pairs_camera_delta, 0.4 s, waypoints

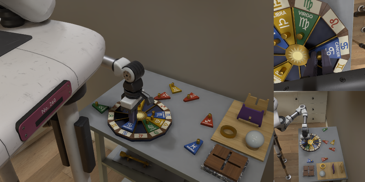R -16 114 1045, -1 82 57, -48 49 -72, 11. Base. Camera 1609, 1 -82 -57

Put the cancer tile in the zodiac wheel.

position x=+0 y=+10 z=+7 rotation rx=+0.1 ry=+0.1 rz=-0.1 grip=-11
